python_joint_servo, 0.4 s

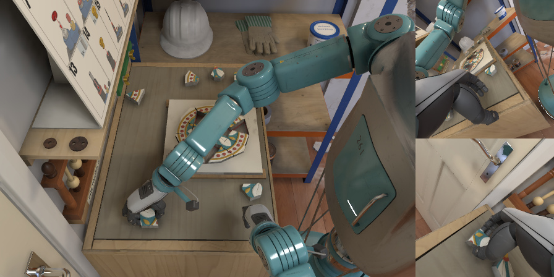R joints 70 5 -78 61 36 -60 50, 612 5 32, 0 0 -100, 98 22 0, 36, tips 15 21 124, 21 72 125, 4 72 125. L joints 50 45 -59 126 69 -68 -10, 349 82 87, 0 0 -100, -19 98 0, 50, tips 15 -14 125, 21 -79 126, 4 -79 125. Torso joints 362. Base. Camera 479 389 842, -3 -62 -79, -100 3 1
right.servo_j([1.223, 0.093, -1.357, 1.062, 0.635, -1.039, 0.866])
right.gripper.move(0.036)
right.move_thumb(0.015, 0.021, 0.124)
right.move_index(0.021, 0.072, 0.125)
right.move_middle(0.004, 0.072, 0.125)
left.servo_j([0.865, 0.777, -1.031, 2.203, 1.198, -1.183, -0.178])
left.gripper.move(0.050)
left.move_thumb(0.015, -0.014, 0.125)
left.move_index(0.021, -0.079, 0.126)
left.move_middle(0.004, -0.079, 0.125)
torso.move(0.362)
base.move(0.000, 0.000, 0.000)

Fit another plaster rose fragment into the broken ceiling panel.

right.servo_j([1.256, 0.183, -1.325, 1.219, 0.699, -1.099, 0.797])
right.gripper.move(0.021)
right.move_thumb(0.016, 0.029, 0.123)
right.move_index(0.021, 0.067, 0.124)
right.move_middle(0.004, 0.069, 0.124)
left.servo_j([0.866, 0.775, -1.032, 2.203, 1.197, -1.185, -0.176])
left.move_index(0.021, -0.080, 0.126)
